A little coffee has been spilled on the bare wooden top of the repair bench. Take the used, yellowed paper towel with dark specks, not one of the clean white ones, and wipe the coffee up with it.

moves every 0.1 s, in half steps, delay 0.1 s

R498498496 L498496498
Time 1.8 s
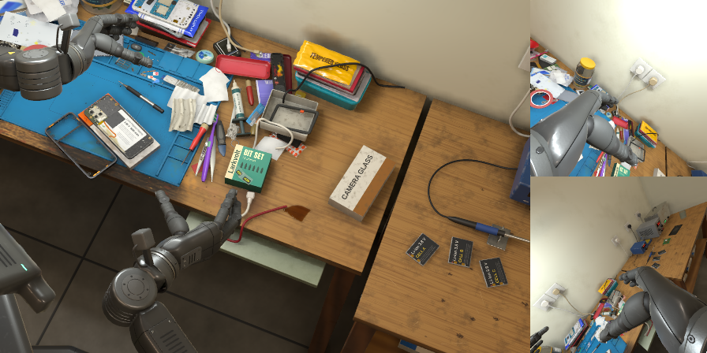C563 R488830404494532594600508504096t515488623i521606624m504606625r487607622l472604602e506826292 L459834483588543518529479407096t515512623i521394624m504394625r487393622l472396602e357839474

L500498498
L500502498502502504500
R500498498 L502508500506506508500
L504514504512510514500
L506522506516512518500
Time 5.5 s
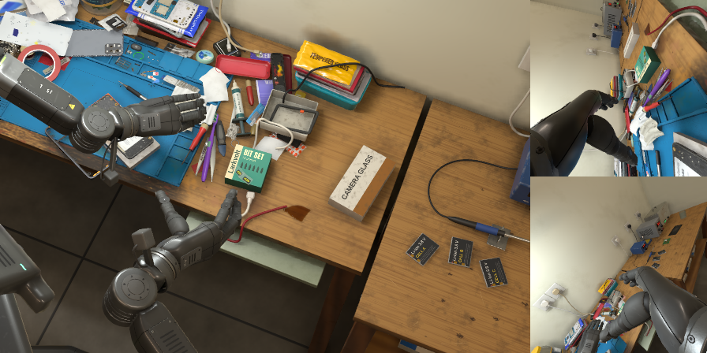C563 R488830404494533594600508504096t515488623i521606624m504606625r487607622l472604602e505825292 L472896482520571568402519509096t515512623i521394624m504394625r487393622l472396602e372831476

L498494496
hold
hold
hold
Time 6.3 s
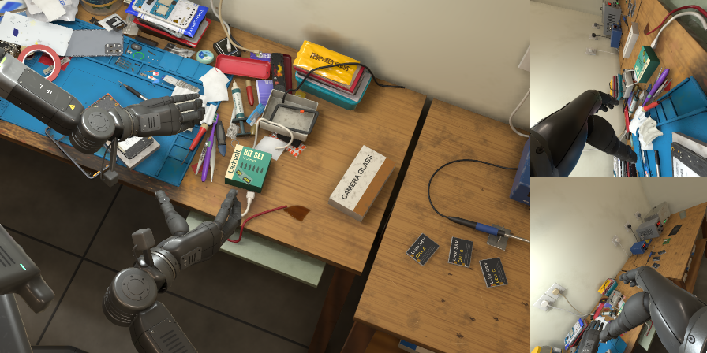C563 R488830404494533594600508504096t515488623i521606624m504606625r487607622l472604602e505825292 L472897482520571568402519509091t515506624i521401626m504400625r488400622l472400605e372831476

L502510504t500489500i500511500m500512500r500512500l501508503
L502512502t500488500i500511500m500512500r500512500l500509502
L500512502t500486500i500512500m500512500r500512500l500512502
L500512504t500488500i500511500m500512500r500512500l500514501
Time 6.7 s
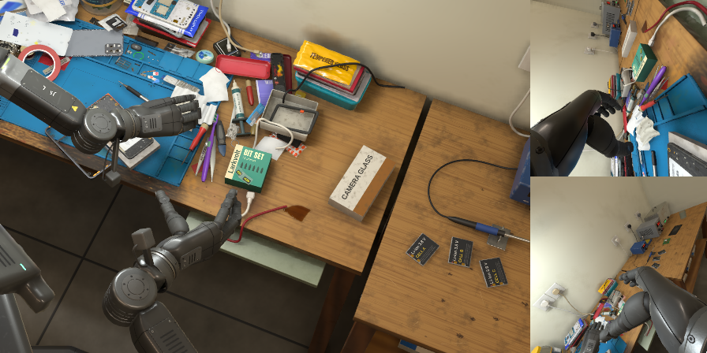C563 R488830404494533594600508504096t515488623i521606624m504606625r487607622l472604602e505825292 L472901483520571568402519509058t515490624i521417626m504417625r488417622l472414609e374832477

L500510504t500489500i500512500m500512500r500512500l500513500
L500512504t500491500i500512500m500512500r500512500l500511500
L500510502t500491500i500506500m500505500r500505500l500504500
L502510504t500496500i500506500m500505500r500505500l500505500
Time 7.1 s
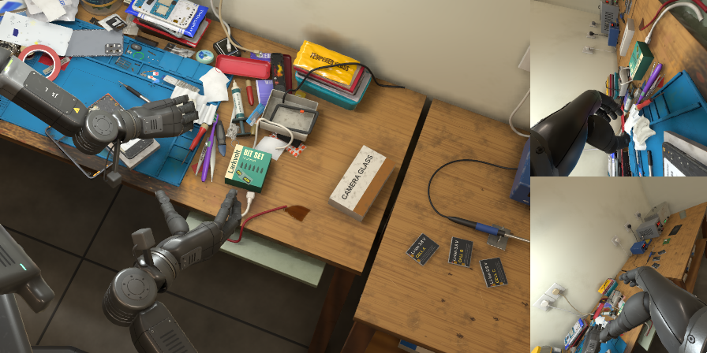C563 R488830404494533594600508504096t515488623i521606624m504606625r487607622l472604602e505825292 L473904484520571568402519508032t515478624i521431626m504430625r488430622l472428609e375833477

L502510504t500497500m500503500
L502512504t500500499i500502500m500501500
L500512502t500492498i500505499m500502499
L500512502t500498500i500501500m500501500
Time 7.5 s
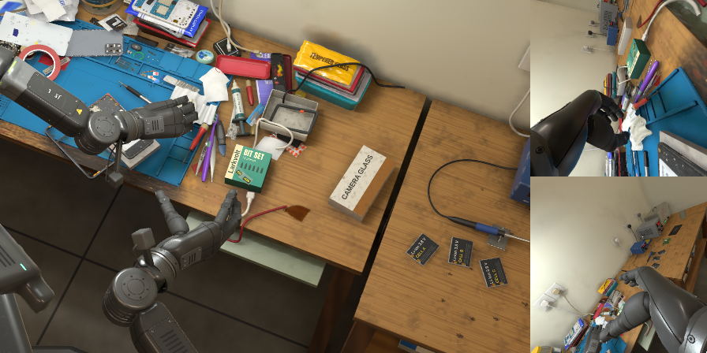C563 R488830404494533594600508504096t515488623i521606624m504606625r487607622l472604602e505825292 L473906486520571568402519508027t515475624i521433626m504432625r488433622l472431609e376834477

L500512502t500497500i500503500m500502500
L500512504t501491498i500505498m500504499
L500510504t500501501i500499500m499500500
L500510504i500497500m500499500
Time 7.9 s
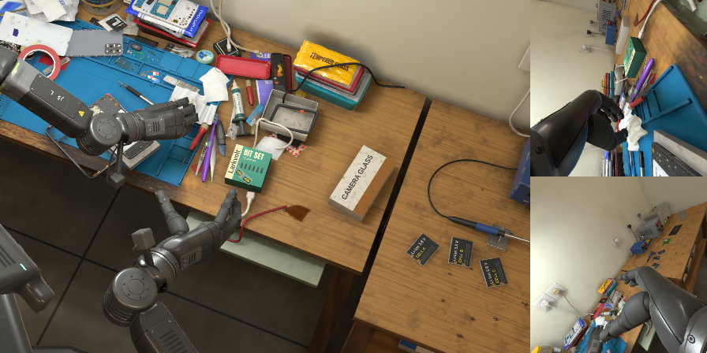C563 R488830404494533594600508504096t515488623i521606624m504606625r487607622l472604602e505825292 L473909487520571568402519509015t516467623i521439624m504436625r488433622l472431609e377835477

L500512504
L502512504
L502512504
L500510502
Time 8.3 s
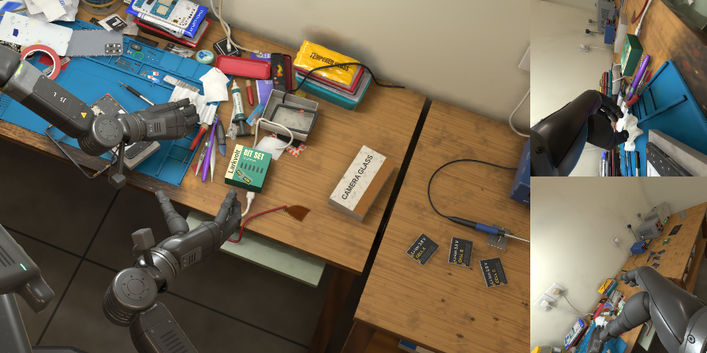C563 R488830404494533594600508504096t515488623i521606624m504606625r487607622l472604602e505825292 L474912488520571568402519508024t515473625i521434625m504434625r488433622l472431609e379836478

hold
L500500498
hold
hold
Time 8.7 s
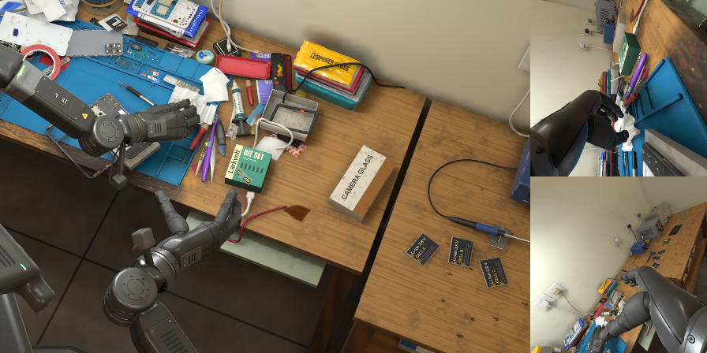C563 R488830404494533594600508504096t515488623i521606624m504606625r487607622l472604602e505825292 L474913488520571568402519509024t515473625i521434625m504434625r488433622l472431609e380836478

hold
L500498500
L500504500
L502508500
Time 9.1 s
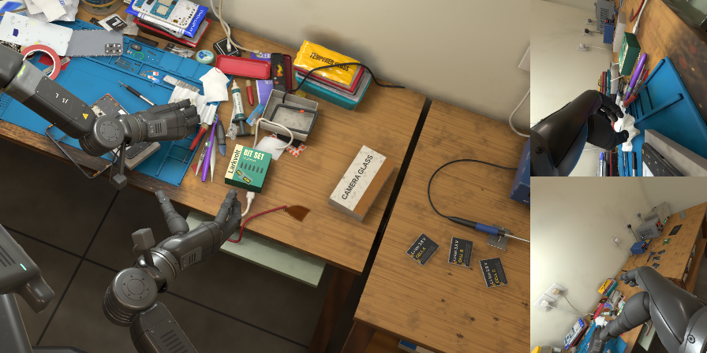C563 R488830404494533594600508504096t515488623i521606624m504606625r487607622l472604602e505825292 L474914488520571568402519509024t515473625i521434625m504434625r488433622l472431609e380836478

L502510500
L502508502
L500508500
L500510498
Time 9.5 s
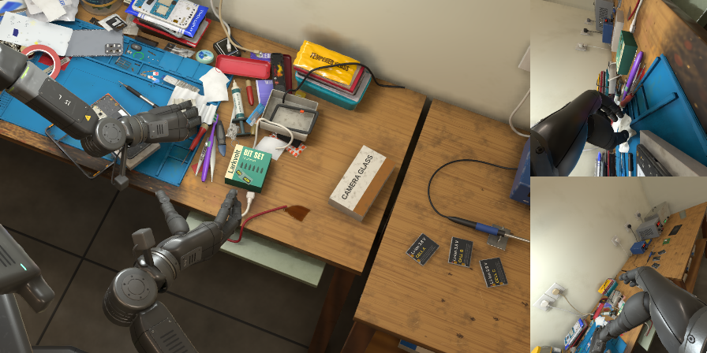C563 R488830404494533594600508504096t515488623i521606624m504606625r487607622l472604602e505825292 L475916489520571568402519509024t515473625i521434625m504434625r488433622l472431609e382837478

L500510498
L500508498
L498508498
L498510498
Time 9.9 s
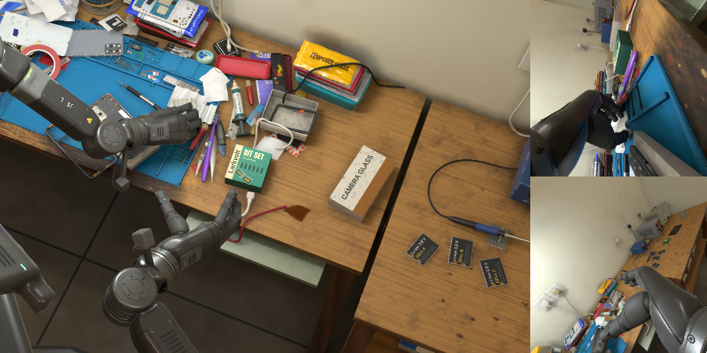C563 R488830404494533594600508504096t515488623i521606624m504606625r487607622l472604602e505825292 L475918489520571568402519509024t514473625i521434625m504434625r488433622l472431609e383838478

L500498498
L498494500
Lt504501500
hold
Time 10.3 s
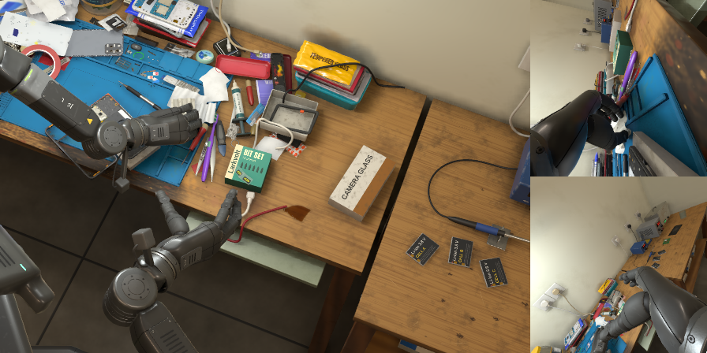C563 R488830404494533594600508504096t515488623i521606624m504606625r487607622l472604602e505825292 L475918489520571568402519509023t514472625i521434625m504434625r488433622l472431609e383838478

hold
L500498498
Lt502501500
hold
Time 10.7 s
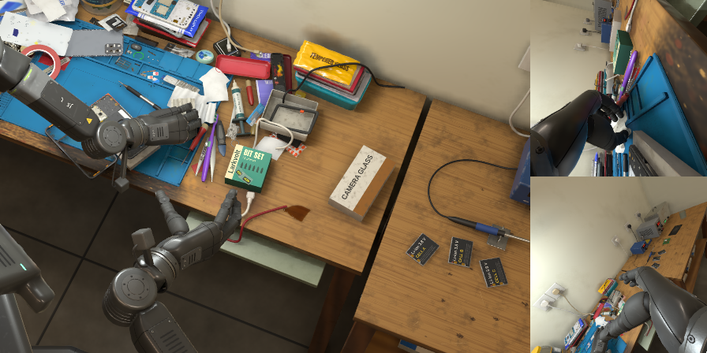C563 R488830404494533594600508504096t515488623i521606624m504606625r487607622l472604602e505825292 L475918489520571568402519509024t515473624i521434625m504434625r488433622l472431609e383838478

L498500500
L498504500m500501500r500501500l500501500
Lt501498500r500506500l500505500
Lt502485496i500508498m500504499
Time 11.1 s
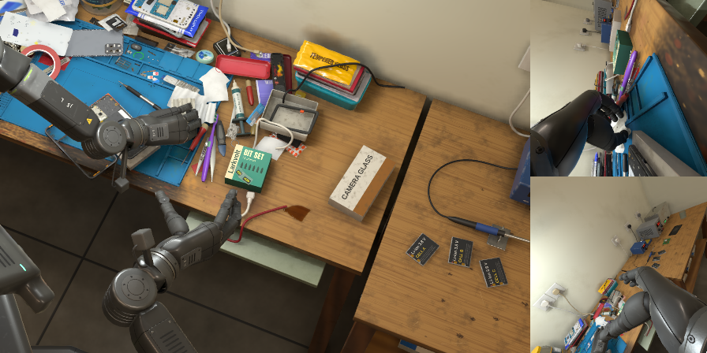C563 R488830403494532594600508504096t515488623i521606624m504606625r487607622l472604602e505825292 L475919489520571568402519509023t514472624i521434625m504434625r488434622l472433609e383838478

Lt504472490i499515496m500507498
L500500500t506465485i499518494m500509497l500502500
L500498496502500498500t505471485i499516494m500509497r500502500l500503500
Lt504478488m500507497r500503500l500503500
